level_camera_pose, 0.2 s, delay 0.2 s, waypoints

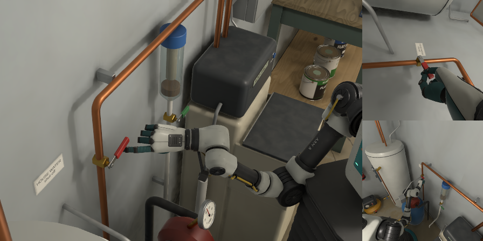R -72 1037 1022, -81 40 44, -59 -53 -61, 0, tips 33 78 94, 31 106 123, 6 41 64, -10 38 59, -22 37 55. Camera 2138, 3 68 73, 100 -5 0
R482759506419540544441447439000t500500500i500500500m500500500r500500500l500500500

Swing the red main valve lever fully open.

R478748500414530541449441438000i497505498l501500500
